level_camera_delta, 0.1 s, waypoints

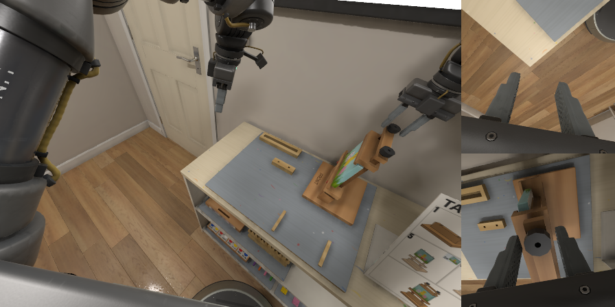R 474 314 399, -14 98 10, 77 17 -61, 41. L -30 275 462, -19 98 -1, -11 -3 -99, 43. Camera 1381, 0 73 68, 100 0 0

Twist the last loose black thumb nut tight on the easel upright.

R500499500506466496499 L499500500
